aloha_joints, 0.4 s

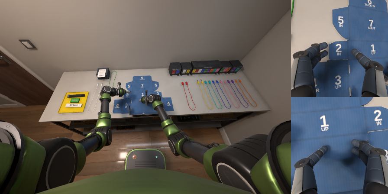R joints -20 11 74 34 -53 85, 608 -9 822, 48 -5 -87, 1 -100 7, 60, tips 0 -39 145, 12 38 146, -12 38 146. L joints 9 16 72 56 -74 58, 666 196 871, 54 -15 -83, -5 -99 15, 60, tips 0 39 146, 12 -38 147, -12 -38 147. Torso joints 704. Base. Head 0 58. Camera 96 1 1696, 53 0 -85, 0 -100 0
[0.165, 0.271, 1.262, 0.985, -1.298, 1.010, 0.47, 0.000, 0.039, 0.146, 0.012, -0.038, 0.147, -0.012, -0.038, 0.147, -0.345, 0.199, 1.292, 0.589, -0.930, 1.481, 0.47, 0.000, -0.039, 0.145, 0.012, 0.038, 0.146, -0.012, 0.038, 0.146, 0.704, 0.000, 0.000, 0.000, 0.000, 1.012]

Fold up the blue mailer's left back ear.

[0.153, 0.306, 1.061, 1.046, -1.182, 0.839, 0.47, 0.000, 0.038, 0.146, 0.012, -0.038, 0.147, -0.012, -0.038, 0.147, -0.338, 0.211, 1.231, 0.618, -0.904, 1.440, 0.51, 0.000, -0.043, 0.146, 0.012, 0.038, 0.147, -0.012, 0.040, 0.148, 0.703, 0.000, 0.000, 0.000, 0.003, 1.011]
